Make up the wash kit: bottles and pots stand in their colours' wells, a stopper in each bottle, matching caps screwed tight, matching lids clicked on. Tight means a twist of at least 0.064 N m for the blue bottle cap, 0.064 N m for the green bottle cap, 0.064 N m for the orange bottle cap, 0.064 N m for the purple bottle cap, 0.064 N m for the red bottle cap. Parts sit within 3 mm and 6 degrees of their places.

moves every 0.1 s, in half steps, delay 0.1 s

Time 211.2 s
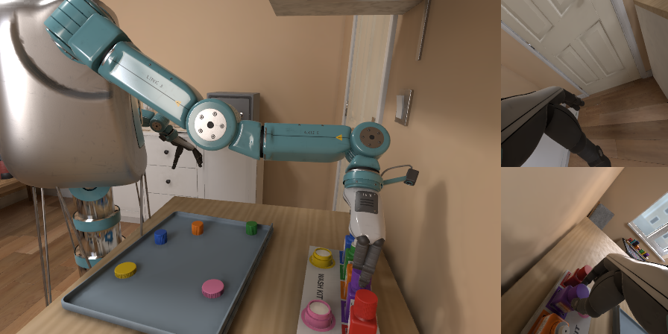C516 R544574359500600500469500405014t515527624i515566625m507545563e480518392 L426591571500600500407500462096t515512623i521394624m504394625e334522562

R500500500500498500500t501506499i501494499
R498500500500494500500t500499500i500501500
R498500500500484500500t500499500i499501500
R500500502500472500500t500498500i500501500
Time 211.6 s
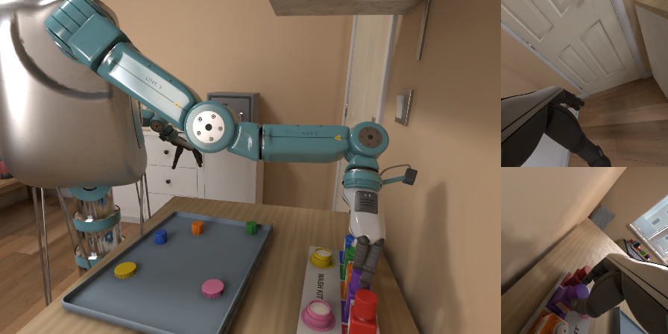C516 R544573359500600500475500403017t515525624i515568626m507545563e478521391 L426591571500600500407500462096t515512623i521394624m504394625e334522562

R502502500500446500500t500498500i500502500
R500502500500420500500t500495500i500505500m500500501
R498500498500404500500t500495500i500506500m500499506
R500498498500402500500t500497500i500504500m500498507e422538428
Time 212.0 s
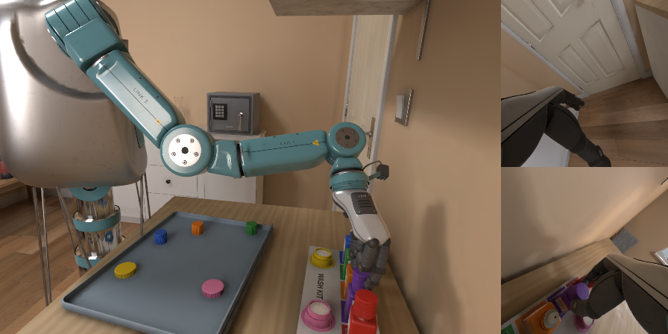C516 R544574359500600500526500404023t515521624i515573626m507544564e464533383 L426591571500600500407500462096t515512623i521394624m504394625e334522562

R502498500500402500500m500499507
R500500502502400500500m499500506
R500500500502400500500
R500498498502402498500
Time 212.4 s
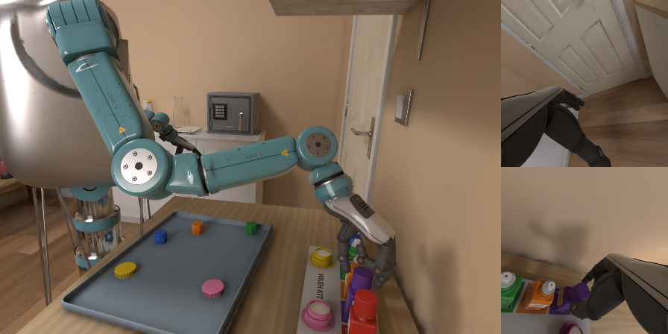C516 R544574359499600499584500446024t515520624i515574626m506543573e451535367 L426591571500600500407500462096t515512623i521394624m504394625e334522562

R502498498502402498500
R502498498502402500500
R500500498502402500500
R502500496502402500500m500501501
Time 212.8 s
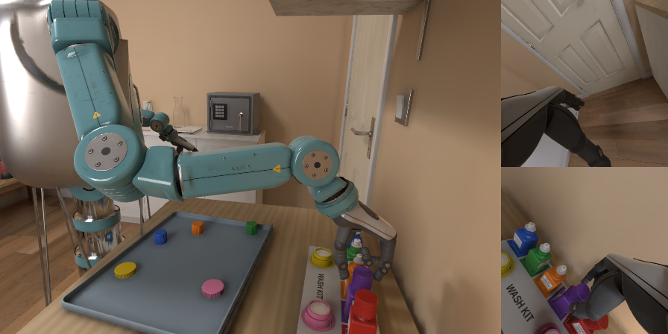C516 R544574359499600499599501515024t515520624i515575626m506543573e449526355 L426591571500600500407500462096t515512623i521394624m504394625e334522562

R502498496502402500500
R502498496502402500500
R502498498502416498500
R502496500502434498500
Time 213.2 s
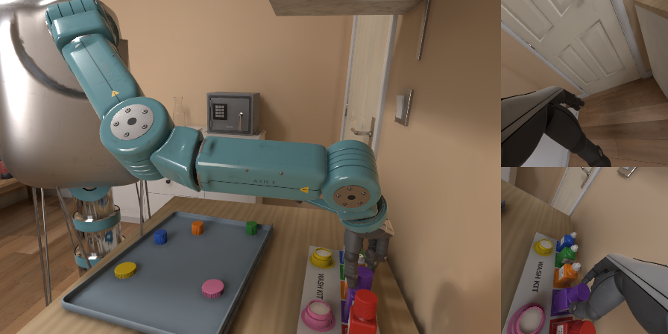C516 R544574359500600500568500574025t515520624i515575626m506544574e463516358 L426591571500600500407500462096t515512623i521394624m504394625e334522562

R500498502500460500500
hold
hold
hold
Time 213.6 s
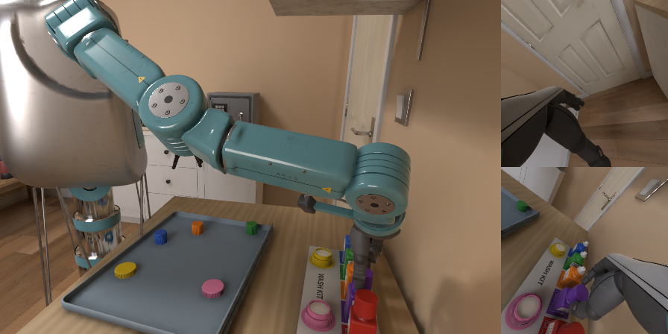C516 R544573359500600500553500584025t515520624i515575626m506544574e470511361 L426591571500600500407500462096t515512623i521394624m504394625e334522562

R500500500500504500500t500502500i500496500
R500500500500508500500t500508500i500490500
R500500498500516500500t500512500i500486500
R500502498500528500500t500511500i500493499
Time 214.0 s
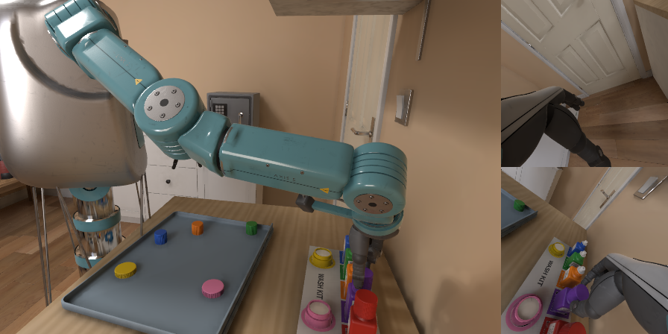C516 R544573359500600500559500581016t515525625i515567626m506544574e468513360 L426591571500600500407500462096t515512623i521394624m504394625e334522562

R500502498498554500500t501502499i501495498
R498502498498578500500t502509497i502488496m500500498
R498502500500592500500t502515495i503481494m500500497e422540474
R500502502502596498500t502519494i502481494m500500497
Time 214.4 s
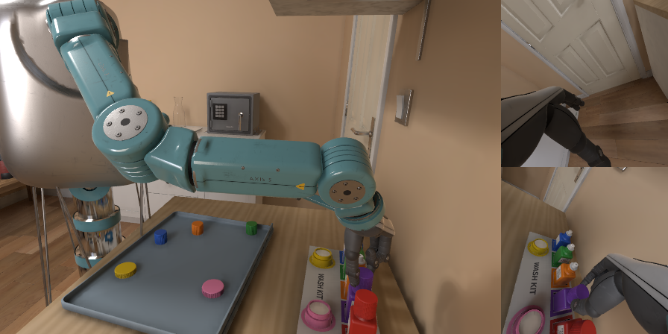C516 R544574358499600499591501542015t515525624i515565625m506544573e453521353 L426591571500600500407500462096t515512623i521394624m504394625e334522562

R500500502502598498500m500500497
R500500502500598498500m500500497
R500500500500600500500t502518495i503482494m500500497
R502500500500600500500m500500497
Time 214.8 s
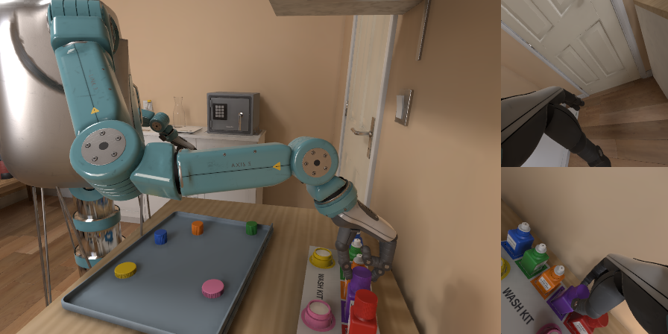C516 R544574359500600500596500473014t515526624i515565625m506544569e448529358 L426591571500600500407500462096t515512623i521394624m504394625e334522562

R502502500500600500500
R500502500500598500500m500500497
R500500500500598502500
R500500502500598502500m500500497
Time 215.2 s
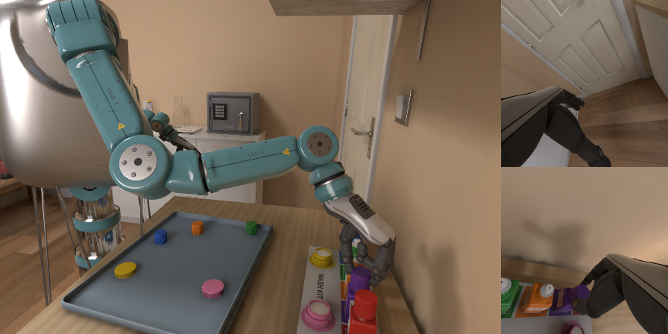C516 R544574358501600501555500416014t515526624i515565625m506544566e457534373 L426591571500600500407500462096t515512623i521394624m504394625e334522562

R502500502498600502500
R500500502498598502500m500501498
R500500502500586502500
R500500502500572502500
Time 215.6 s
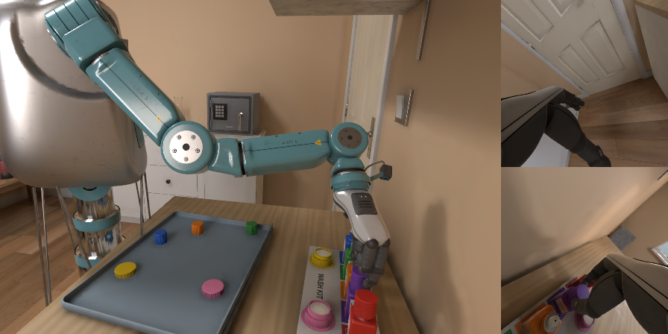C516 R544574358501600500489500401015t515526624i515565625m506545563e473525388 L426591571500600500407500462096t515512623i521394624m504394625e334522562

R500500502500544502500
hold
hold
R498500500500500500500
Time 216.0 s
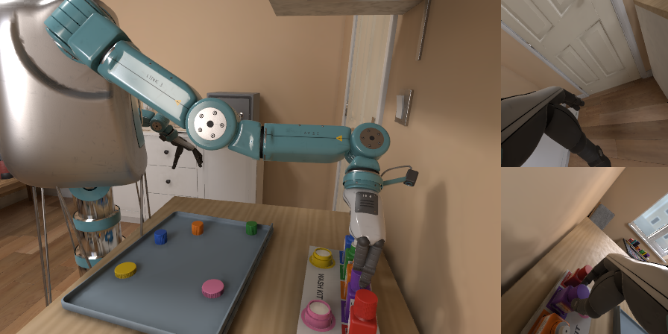C516 R544574359500600500470500405015t515526624i515565625m506545563e479518391 L426591571500600500407500462096t515512623i521394624m504394625e334522562

hold
hold
R500500500500496500500t502515496i503485496
R500500500500492500500t501506499i501494499
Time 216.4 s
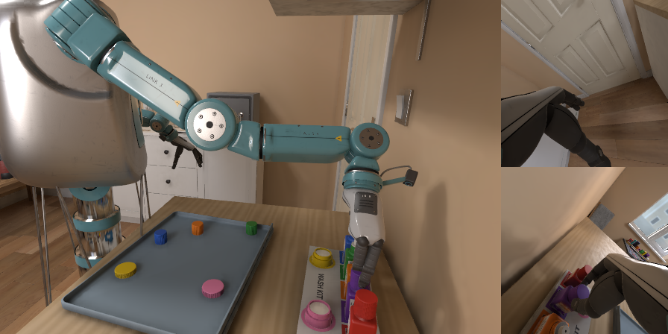C516 R544574359500600500471500404015t515526624i515565625m506545563e479519391 L426591571500600500407500462096t515512623i521394624m504394625e334522562

R500500502500484500500t500499500i500501500
R500500500500472500500
R500500500500444500500t500498500i500501500
R500500498500418500500t500498500i500502500
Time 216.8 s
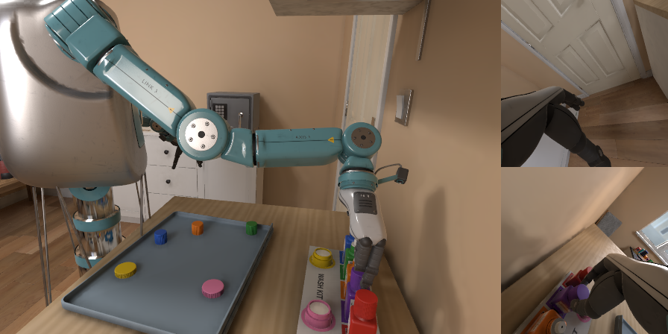C516 R544574359500600500494500400018t515524624i515567626m506545563e472526387 L426591571500600500407500462096t515512623i521394624m504394625e334522562

R500500500500404500500t500495500i500506500m500500501
R500500500502402500500m500499505e423532424
R500500500502400500500t500498500m500500506
R500500500500400500500m500500506
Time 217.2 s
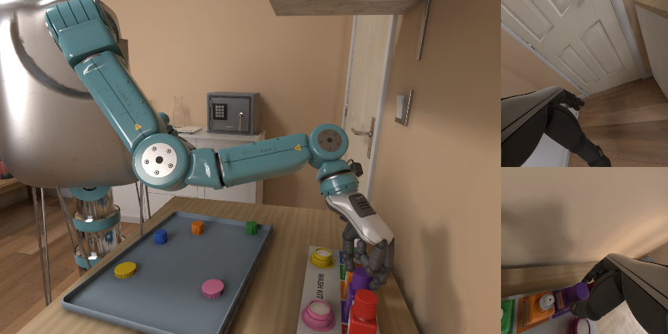C516 R544574359499600500561500421024t515520624i515573626m506545567e456534373 L426591571500600500407500462096t515512623i521394624m504394625e334522562

R500498500500402498500m500500505
R502498500502402500500m500499504
R502500498502402500500m500499504
R502500496502402500500m500500502
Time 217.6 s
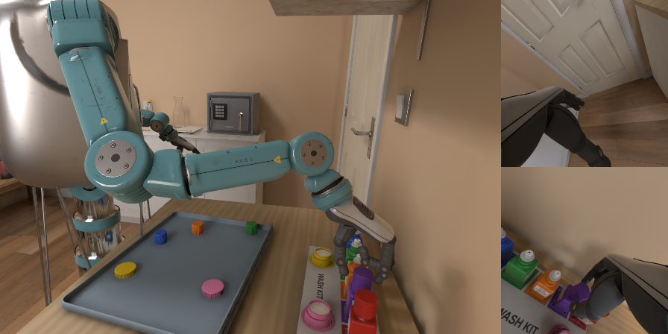C516 R544574359499600499598501481024t515520624i515574626m506544573e448529358 L426591571500600500407500462096t515512623i521394624m504394625e334522562

R500498496502404498500m500500501
R500498496502406500500
R502498496502406500500
R504498498502406500500
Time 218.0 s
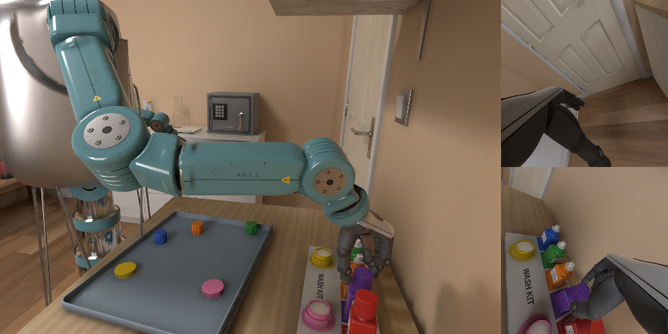C516 R544574359499600499587501549024t515520624i515574626m506544574e454520353 L426591571500600500407500462096t515512623i521394624m504394625e334522562

R502500500502418500500
R502498500502434498500
R500498502500458498500
hold
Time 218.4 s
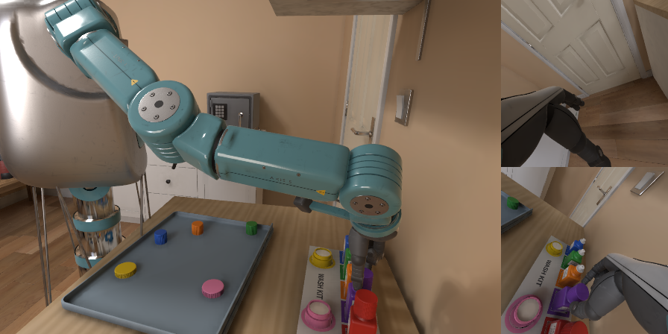C516 R545574359501600501555499584024t515520624i515574626m506544574e470511361 L426591571500600500407500462096t515512623i521394624m504394625e334522562

R498502498498496502500
hold
hold
R500500500500504500500t500501500i500498500
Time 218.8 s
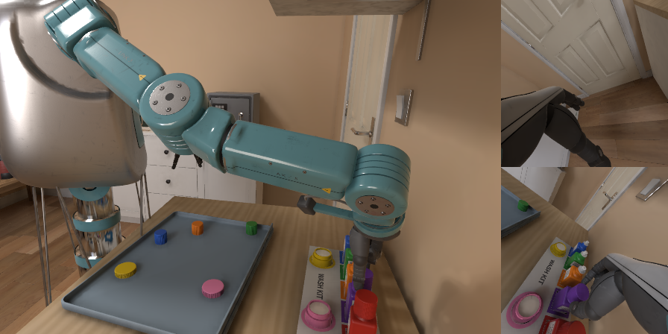C516 R544574359500600500553500585024t515520624i515574626m506544574e471511361 L426591571500600500407500462096t515512623i521394624m504394625e334522562

R500500500500508500500t500507500i500492500
R500500498500516500500t500512500i500488500
R500500498500528500500t500511500i500489500
R500502498500554500500t500499500i500498499
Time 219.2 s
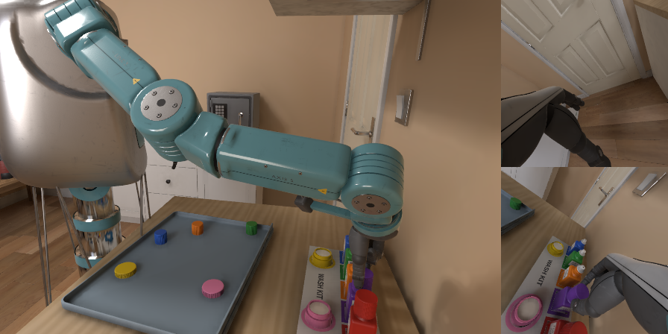C516 R545574359500600500563500578015t515526625i515567627m506544574e466514358 L426591571500600500407500462096t515512623i521394624m504394625e334522562

R498504500500578500500t501511496i502486495m500500499
R498504502500590500500t503524492i504475490m500500497e423536468
R500502502500592498500t504533487i505469486
R500502502500592498500m500500497
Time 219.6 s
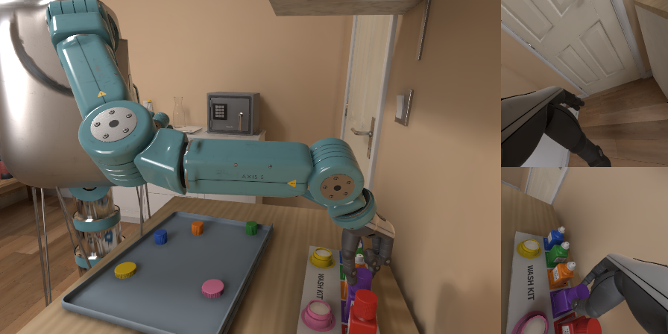C516 R544574359499600499596501528014t515526624i516565625m506544572e451521352 L426591571500600500407500462096t515512623i521394624m504394625e334522562

R500502502502592498500t504533487i505469486m500500497
R500500500502592500500m500500497
R500500500500592500500m500500497
R502500500498588500500
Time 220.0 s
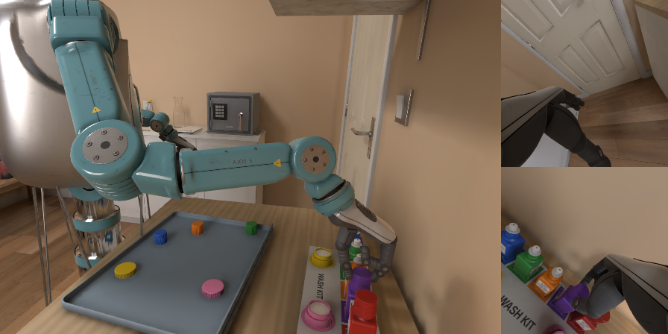C516 R544574359500600500593500463013t514527624i517565625m506544568e449529358 L426591571500600500407500462096t515512623i521394624m504394625e334522562

R502500500500578500500t506532487m500500497
R500500500500560500500
R500502500500544502500m500500497
R500502500500536502500
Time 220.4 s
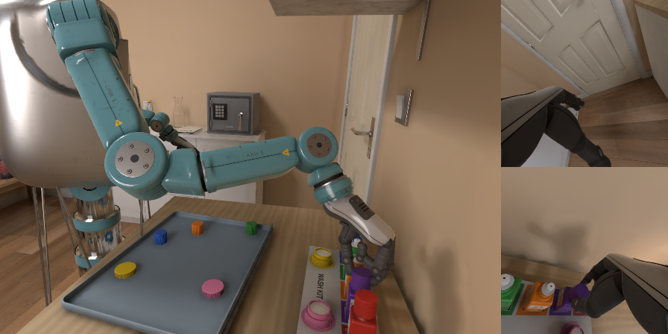C516 R544574359500600500567500425013t515527624i517565625m506544565e455533368 L426591571500600500407500462096t515512623i521394624m504394625e334522562

R500502502500534502500
R500500500498534500500m500501499
R500500500500532500500
R500500500500524500500
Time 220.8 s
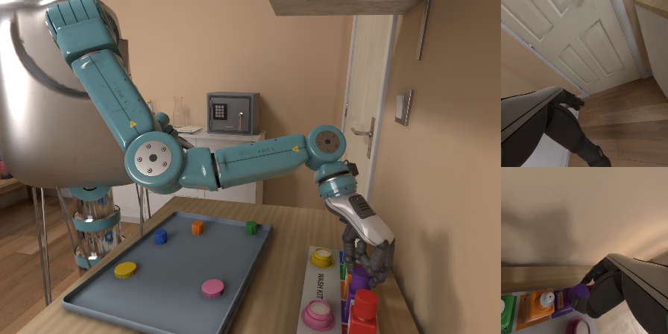C516 R544574359500600500546500411013t514527624i517565625m506545563e459533374 L426591571500600500407500462096t515512623i521394624m504394625e334522562

R500500502500516500500
R498500502500512500500
R500500500500512502500
R500500500500512502500t508532487
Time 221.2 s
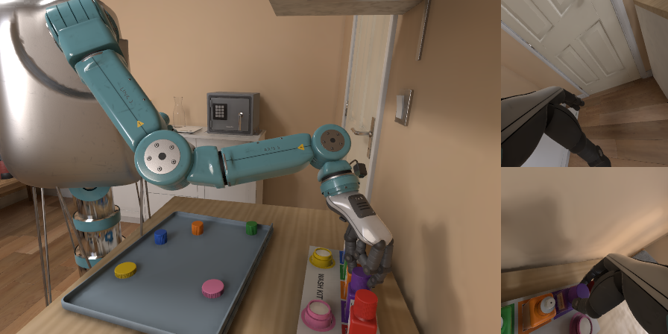C516 R544574359500600500537500407013t513527624i517565625m506545563e462532376 L426591571500600500407500462096t515512623i521394624m504394625e334522562

R500500500500496500500
R500500500500492498500
R498500500
hold
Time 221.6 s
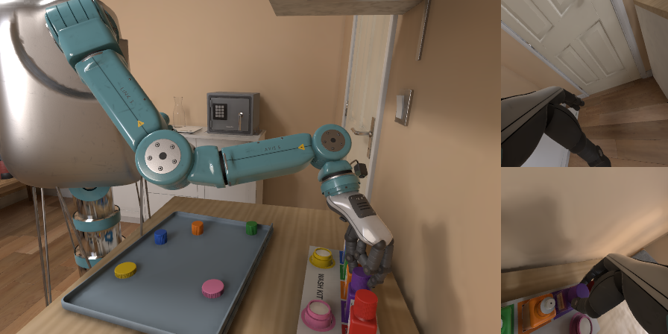C516 R544574359501600500539500408014t515527624i517565625m506545563e461532376 L426591571500600500407500462096t515512623i521394624m504394625e334522562

hold
R500498500t505522493i502479493
Rt501505499i500495499
R500498500500500502500t500499500i500501500
R500496500t500499500i500501500
Rt500498500i500501500
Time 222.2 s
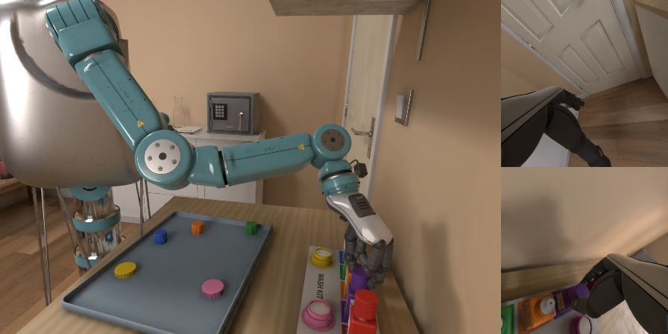C516 R544574359500600500539500408017t515525624i517568626m506545563e461532376 L426591571500600500407500462096t515512623i521394624m504394625e334522562

R500492500t500498500i500501500
R500474502500498500500t501493500i500507500m500499503
R493454505500494500500t500490500i499511500m500499506
R471448527500480500500t500492500i499509500m500498507
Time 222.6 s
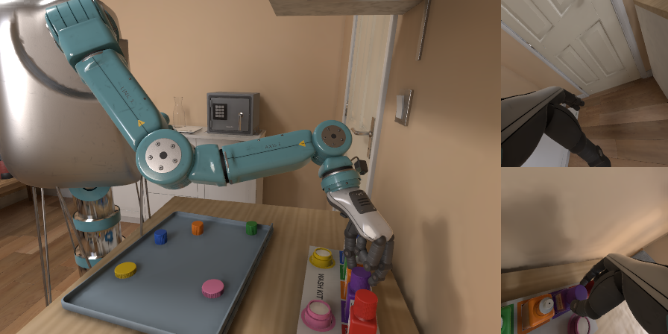C516 R544570359500600500540500408023t515520624i517572626m506544565e461532375 L426591571500600500407500462096t515512623i521394624m504394625e334522562

R447454551502466500500t500496500i499504500m500499507
R425474573502454500500m500500505
R414494584500446500500e415530466
R409506588500440502500t500501500e411522463
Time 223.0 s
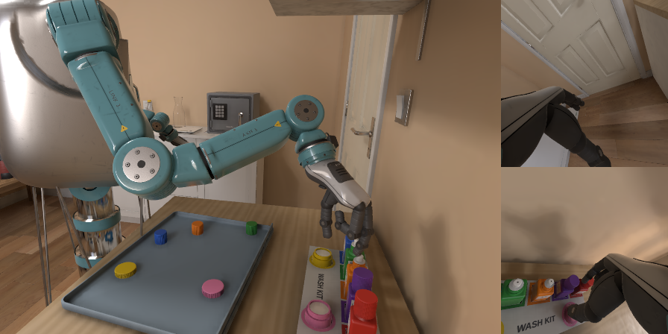C516 R532562371501600500562500422031t515515624i516578626m506543573e447537368 L426591571500600500407500462096t515512623i521394624m504394625e334522562

R414508584500436502500i499500500m500500501e415512464
R418510581502434502500e421502464
R422510577502434502500
R429508572502434502500
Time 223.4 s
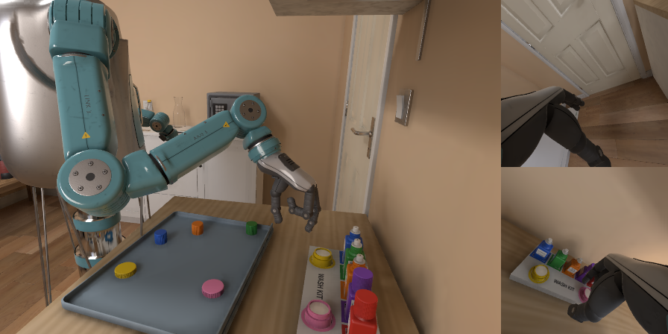C516 R514564388500600500591500458031t515515624i515578626m506543574e430538361 L426591571500600500407500462096t515512623i521394624m504394625e334522562

R431508568502434500500
R433508566502434500500
R436508564502434502500
R438508560502434502500
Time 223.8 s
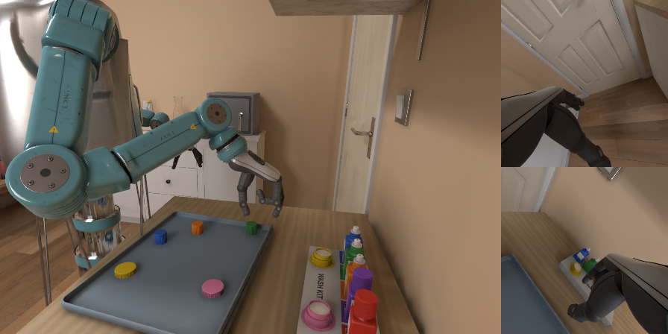C516 R499565402500600500600500505031t515515624i515578626m506543574e421534353 L426591571500600500407500462096t515512623i521394624m504394625e334522562

R440508561502434500500
R440508559502434500500
R442508559502434500500
R442506557502434500500
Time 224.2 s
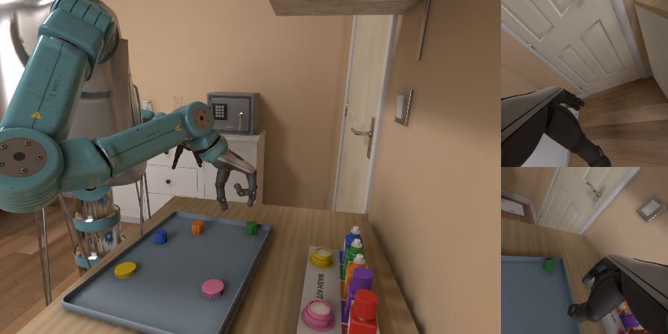C516 R486567415500600500586500551031t515515624i515578626m506543574e420526345 L426591571500600500407500462096t515512623i521394624m504394625e334522562

R442508557500434500500
R443512555500436502500
R444516557502436502500
R447524555502434500500
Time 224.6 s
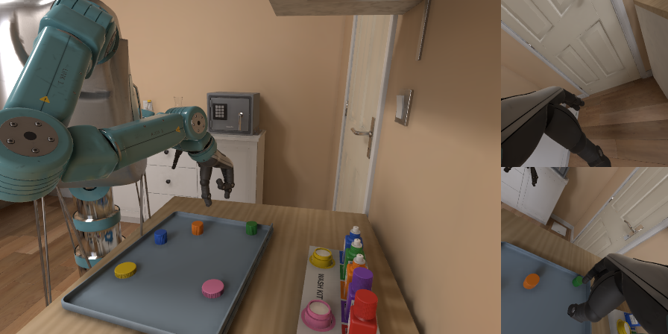C516 R474569427500600500553500585031t515516624i515578626m506543574e429521342 L426591571500600500407500462096t515512623i521394624m504394625e334522562

R449534553500434500500
R453546546500436500500
R462558539502440502500
R478558524502454502500
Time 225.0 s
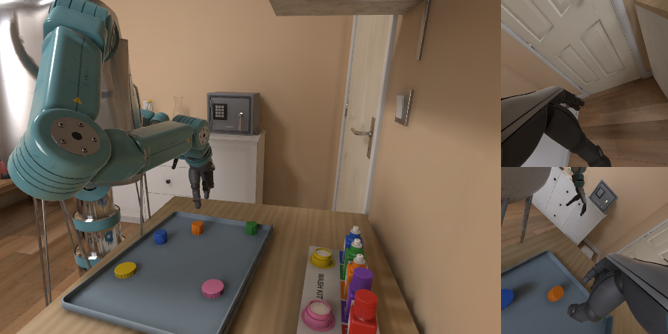C516 R463577437500600500508500600031t515516624i515578626m506543574e438524347 L426591571500600500407500462096t515512623i521394624m504394625e334522562

R491548511500470500500
R498532502500486500500
R500516500
R500506500
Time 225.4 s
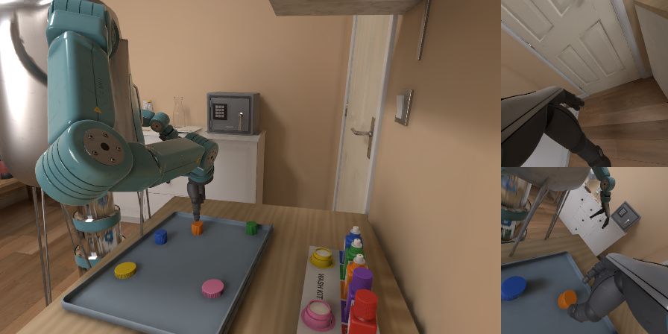C516 R461586439500600500489500599031t515516624i515578626m506543574e440526350 L426591571500600500407500462096t515512623i521394624m504394625e334522562

hold
hold
hold
R500520498t500505500i500494500
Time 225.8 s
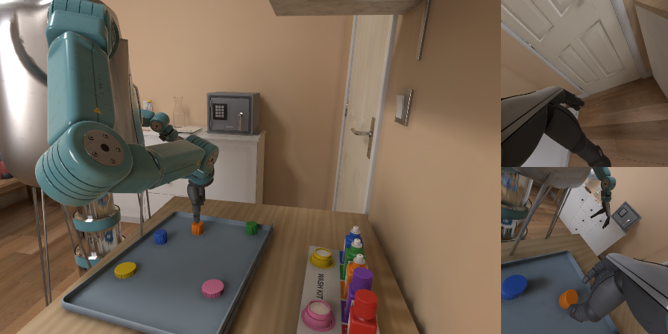C516 R461586439500600500489500599031t515516624i515578626m506543574e440527350 L426591571500600500407500462096t515512623i521394624m504394625e334522562

R498538496
R498540498i500493500
R498530500500498498500t500504500i500493500
R500516500t500504500i500493500
